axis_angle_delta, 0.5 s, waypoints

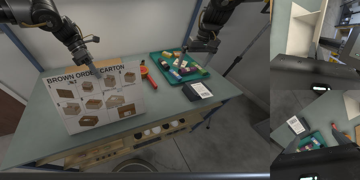R 546 -275 1109, 0 0 -100, 0 100 0, 110. L 491 169 1085, -34 -47 -81, -82 -27 50, 3. Base. Head 0 49. Camera 128 0 1406, 65 0 -76, 0 -100 0

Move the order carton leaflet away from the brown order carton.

right position: 0.0 0.0 0.0
left position: 0.0 -0.1 4.2; rotation: 0.14 -0.26 0.96 0.2; gripper: 0.0
base: 0.0 0.0 0.0
head: -0.2 -0.7
